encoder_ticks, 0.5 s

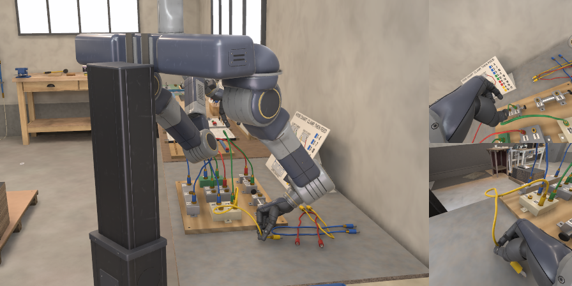R joints 4 43 -58 39 81 -91 -62, 366 -10 881, -59 -18 -78, -16 98 -10, 0, tips 16 40 125, 17 51 125, 7 45 63, -10 43 56, -22 42 51. L joints -2 48 36 97 11 -110 -49, 544 285 1171, 13 -6 -99, -90 42 -14, 14, tips 15 -27 124, 15 -68 126, 7 -44 74, -10 -41 65, -21 -39 59. Torso joints 742. Base. Camera -683 -881 1524, 68 70 -25, 72 -70 -1
2094,2538,1384,2490,2968,1018,1344,0,16,40,125,17,51,125,7,45,63,-10,43,56,-22,42,51,2021,2591,2456,3148,2169,801,1489,14,15,-27,124,15,-68,126,7,-44,74,-10,-41,65,-21,-39,59,742,0,0,2048

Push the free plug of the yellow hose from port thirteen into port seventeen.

2090,2539,1386,2486,2969,1021,1343,22,15,22,124,15,72,125,6,44,74,-10,41,62,-22,39,57,2021,2591,2456,3148,2169,801,1489,14,15,-27,124,15,-68,126,7,-44,74,-10,-41,65,-21,-39,59,742,0,0,2048
